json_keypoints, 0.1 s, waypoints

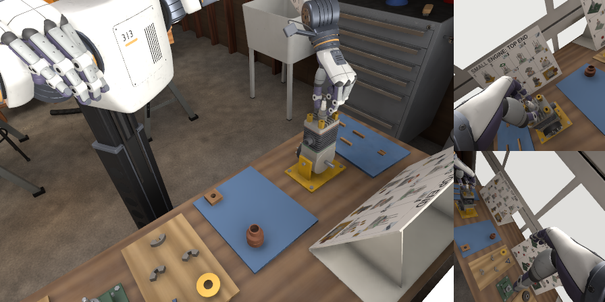R 292 -344 495, 0 0 -100, 100 0 0, 96, tips 15 -12 123, 21 106 124, 4 106 125, -13 107 122, -28 104 102. L 588 73 234, -12 -16 -98, -80 60 0, 14, tips 16 -26 125, 15 -67 125, 7 -43 72, -10 -40 66, -22 -40 58. Base. Camera 659 -577 668, -37 65 -67, 91 41 -10
{"right": {"points": [291.9, -343.8, 614.6, 234.1, -343.8, 494.5, 350.1, -343.9, 494.7], "thumb": [15.0, -12.0, 123.1], "index": [21.1, 105.6, 124.2], "middle": [4.0, 106.3, 125.3], "ring": [-12.5, 106.7, 121.6], "little": [-28.1, 104.4, 102.2]}, "left": {"points": [603.0, 93.0, 351.0, 574.4, 83.7, 233.6, 601.8, 63.3, 233.5], "thumb": [15.5, -26.2, 124.8], "index": [15.1, -67.5, 125.4], "middle": [6.7, -43.2, 72.3], "ring": [-10.0, -40.3, 65.5], "little": [-21.8, -39.6, 58.4]}, "base": [0.0, 0.0, 0.000]}

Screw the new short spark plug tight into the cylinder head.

{"right": {"points": [291.9, -343.9, 613.9, 234.1, -343.9, 493.9, 350.1, -344.0, 494.0]}, "left": {"points": [594.6, 96.7, 351.7, 571.7, 76.7, 234.3, 605.1, 69.8, 234.0], "thumb": [15.5, -25.9, 124.8], "index": [14.6, -67.4, 125.3], "middle": [6.2, -43.3, 73.7], "ring": [-10.0, -40.4, 65.8], "little": [-21.6, -39.5, 58.5]}, "base": [0.1, 0.1, 0.000]}
